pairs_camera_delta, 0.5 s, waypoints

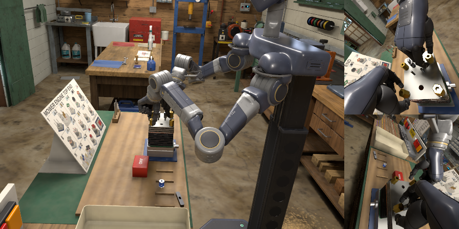R -4 -7 1316, -5 91 40, -52 32 -79, 15, tips 11 26 124, 15 69 125, 7 43 70, -10 41 60, -22 40 54. L -85 23 1236, -5 91 40, 42 38 -82, 16, tips 15 -26 124, 15 -69 125, 7 -43 70, -10 -40 61, -22 -40 54. Base. Camera 722, 6 -91 -41

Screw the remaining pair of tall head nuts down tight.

R: position x=+1 y=+0 z=-1 grip=-2 thumb thumb_x=+3 thumb_y=+1 thumb_z=+1 index index_x=+0 index_y=-1 index_z=+0 middle middle_x=+0 middle_y=+0 middle_z=+4 ring ring_x=+0 ring_y=+0 ring_z=+5 little little_x=+1 little_y=-1 little_z=+5 | L: position x=+0 y=-1 z=+0 rotation rx=+1.5 ry=-17.9 rz=-7.5 grip=-12 thumb thumb_x=+0 thumb_y=-9 thumb_z=+1 index index_x=+0 index_y=+9 index_z=+1 middle middle_x=+0 middle_y=+0 middle_z=+4 ring ring_x=+0 ring_y=+0 ring_z=+5 little little_x=+1 little_y=+1 little_z=+5 | base forward=+0 left=+0 turn_left=+0.0
